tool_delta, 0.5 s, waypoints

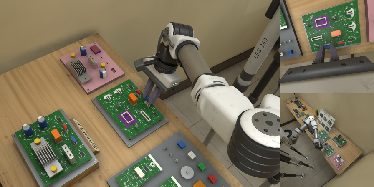R 76 706 513, -25 95 -19, -61 0 80, 18. Base. Camera 758, 5 80 60, 100 -7 0

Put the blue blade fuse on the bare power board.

R498500507500500500490 B500500500
